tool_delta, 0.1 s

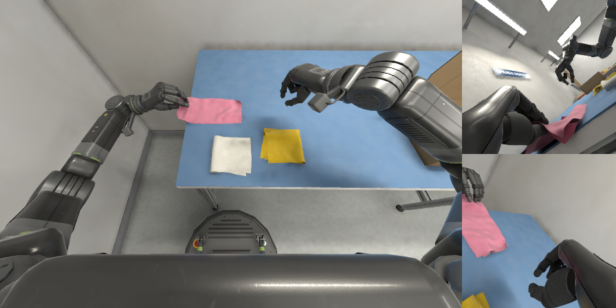R 165 338 357, -14 96 25, -46 -29 84, 4, tips 15 33 124, 16 60 126, 6 43 74, -10 40 66, -21 39 59. L -165 413 405, 87 46 18, -47 88 0, 0, tips 15 -41 125, 22 -51 126, 4 -49 125, -13 -47 122, -28 -49 109. Base. Head 0 54. Camera 1249, 0 89 45, 100 0 0

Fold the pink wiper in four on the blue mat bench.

R500500500500500500499t500500500i500501500m500500500r500500500l500500500 L500480500488501502501t507456473i496527486m501511494r500500500l500500500 B500500500 E500499
